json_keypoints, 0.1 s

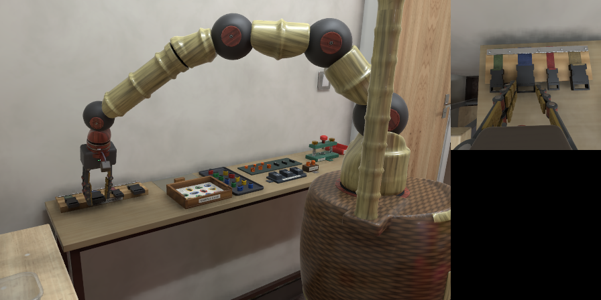R 716 413 47, 33 -8 -94, -25 -97 0, 44. Base. Camera -277 929 487, 64 -72 -27, -74 -67 1
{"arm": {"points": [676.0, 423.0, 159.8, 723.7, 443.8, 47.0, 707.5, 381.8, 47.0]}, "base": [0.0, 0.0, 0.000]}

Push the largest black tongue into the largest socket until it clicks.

{"arm": {"points": [672.9, 423.2, 158.5, 723.5, 450.0, 46.2, 704.0, 375.3, 46.2]}, "base": [0.1, 0.0, 0.000]}
